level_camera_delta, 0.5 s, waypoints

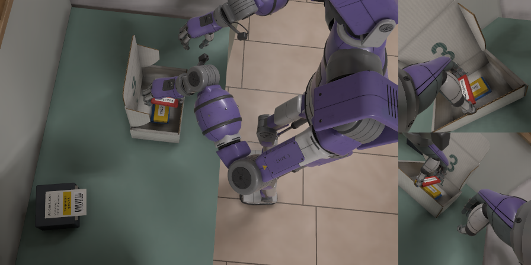R 57 1239 746, -14 99 -2, -98 -14 -11, 31, tips 15 24 124, 21 70 125, 4 70 125, -13 70 121. L -35 1276 580, -3 100 0, 99 3 -10, 82, tips 12 4 124, 21 -92 126, 4 -93 125, -13 -90 122. Base. Camera 1354, 5 94 34, 100 -6 0

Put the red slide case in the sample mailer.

R500501500500500500501i500499500m500500500r500500501 L501526497499500499486t504481502i500505500m499503500r500501500 B500500500
